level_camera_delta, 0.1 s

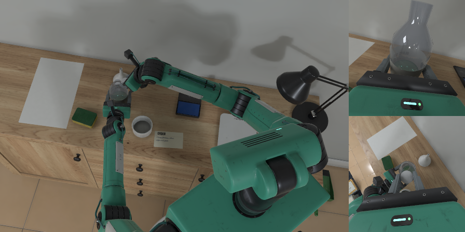R -94 1202 747, -49 82 29, 50 -1 87, 34. L -131 1357 777, 3 27 96, 100 1 -3, 77. Camera 1456, 7 89 45, 100 -8 0

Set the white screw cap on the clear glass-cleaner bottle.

R487502506500500500466 L500500500500500500490
